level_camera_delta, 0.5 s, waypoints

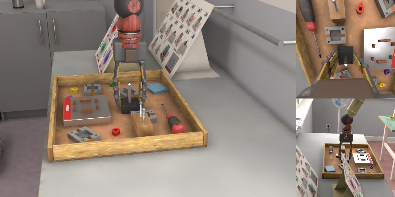R -54 453 1053, -1 100 0, -99 -1 -15, 55. Base. Camera 494, 0 40 92, 100 0 0

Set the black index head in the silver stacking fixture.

R478464495500499499491 B500501500
